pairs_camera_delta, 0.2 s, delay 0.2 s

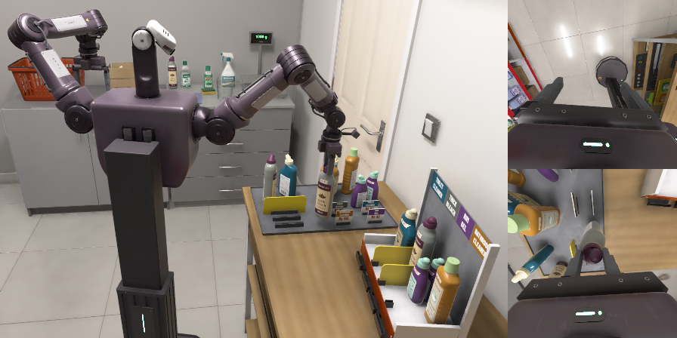R 281 -1 1569, -3 89 45, 13 45 -88, 37. L -646 -331 1664, -3 89 45, 99 8 -8, 110. Base. Camera 959, 3 -89 -45

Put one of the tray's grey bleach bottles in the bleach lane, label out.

R: position x=+22 y=+41 z=-90 rotation rx=-0.2 ry=+11.2 rz=+5.9 grip=-4 | L: position x=+2 y=+0 z=-2 | base forward=+0 left=+0 turn_left=+0.0
